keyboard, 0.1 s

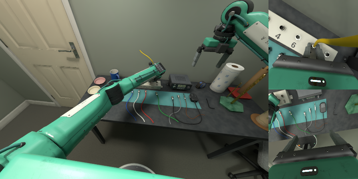R 373 248 441, 0 100 0, 99 0 -12, 110. L 145 536 668, -12 86 49, 97 0 25, 17. Camera 597, 0 70 72, 100 0 0

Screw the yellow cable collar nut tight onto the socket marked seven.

L> e10 x4
